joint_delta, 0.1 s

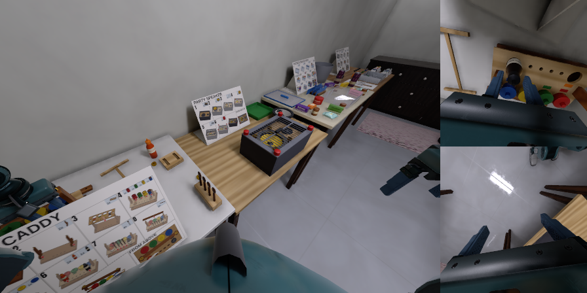R joints 25 106 -27 115 103 -83 17, 325 -462 283, 0 0 -100, 0 100 0, 110. L joints 51 103 -78 107 85 -60 58, 293 544 137, 6 7 -100, -77 64 0, 42. Torso joints 472. Base. Camera 113 3 606, 74 3 -67, 4 -100 0

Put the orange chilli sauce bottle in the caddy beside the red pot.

R501501498500500501499500 L507510515507509480496500 B500500500
